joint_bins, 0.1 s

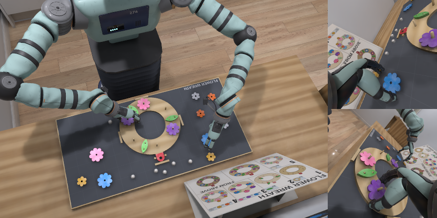R joints 88 61 -103 124 57 -32 46, 400 -83 38, 0 0 -100, 41 91 0, 57, tips 13 4 105, 20 73 105, 6 73 106. L joints 57 59 -53 91 83 -57 25, 582 215 50, 0 0 -100, -83 56 0, 63, tips 12 -1 105, 20 -77 105, 5 -78 105. Torso joints 225. Base. Camera 848 -120 1128, -38 17 -91, 30 95 5

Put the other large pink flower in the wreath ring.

133 131 128 131 133 126 129 204 128 128 128 128 128 128 128 128 128 128 128 128 128 128 128 128 201 128 128 128 128 128 128 128 128 128 128 128 128 128
